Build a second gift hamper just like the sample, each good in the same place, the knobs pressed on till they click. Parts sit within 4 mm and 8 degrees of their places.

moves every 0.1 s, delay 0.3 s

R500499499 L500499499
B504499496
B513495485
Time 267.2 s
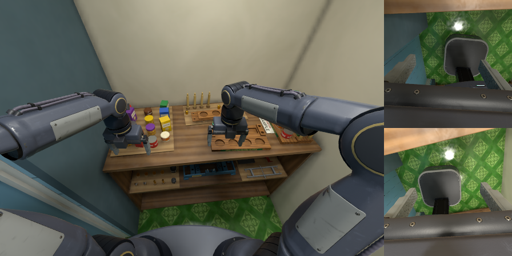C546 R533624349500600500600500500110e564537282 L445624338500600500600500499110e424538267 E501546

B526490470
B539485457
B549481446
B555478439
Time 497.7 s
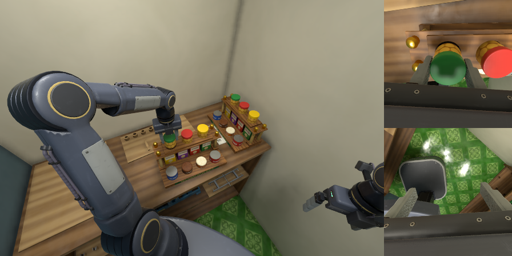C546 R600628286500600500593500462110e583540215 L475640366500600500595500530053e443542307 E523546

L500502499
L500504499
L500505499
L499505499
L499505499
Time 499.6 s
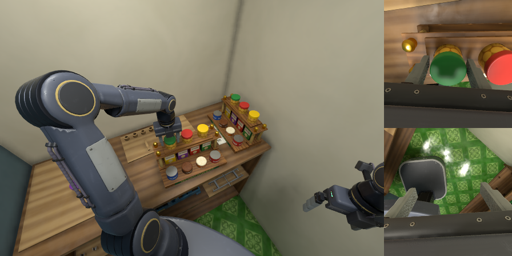C546 R600628286500600500593500462110e583540215 L475644366500600500595500530063e444543309 E523546

L498462492
L497466477
L496474462
L493483453
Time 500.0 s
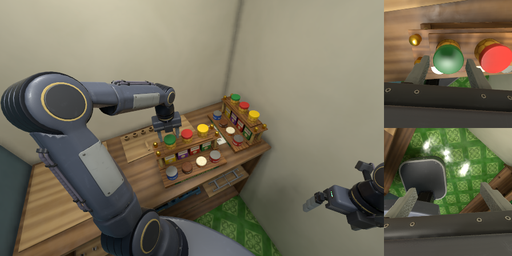C546 R600628286500600500593500462110e583540215 L475634366500600500595500530063e443541305 E523546

L493487450
L493490449
L493490451
L493491453
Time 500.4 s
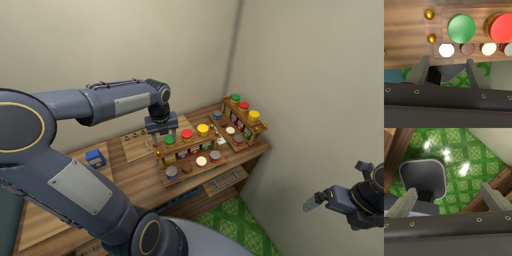C546 R600628286500600500593500462110e583540215 L473625351500600500595500530063e438538289 E523546

L494492459
L496494470
L498496481
L499498491
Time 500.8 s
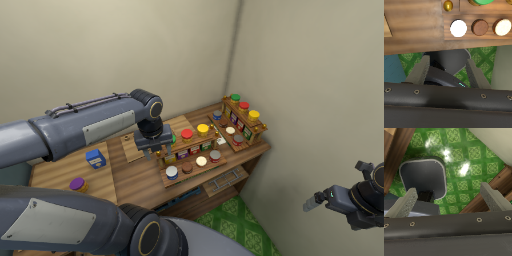C546 R600628286500600500593500462110e583540216 L471621331500600501595500530063e431539270 E523546

hold
hold
hold
hold
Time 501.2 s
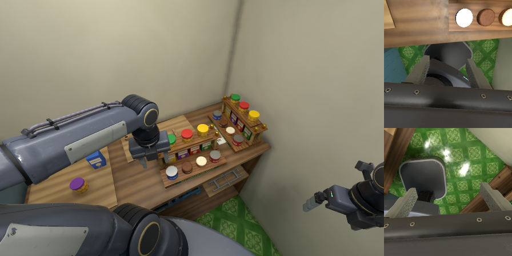C546 R600628286500600500593500462110e583540216 L470619324500600500595500530063e429541261 E523546

hold
hold
hold
hold
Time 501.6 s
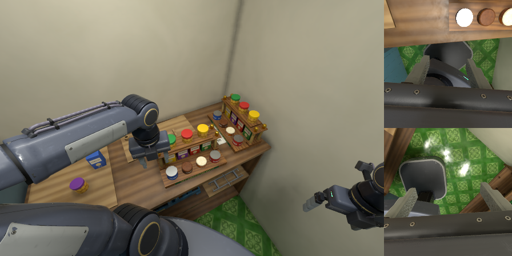C546 R600628286500600500593500462110e583540215 L470619324500600500595500530063e429541261 E523546

hold
hold
hold
hold
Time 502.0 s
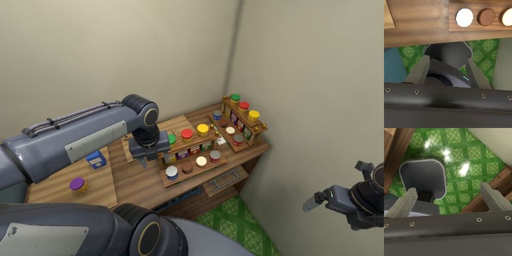C546 R600628286500600500593500462110e583540215 L470619324500600500595500530063e429541261 E523546

done
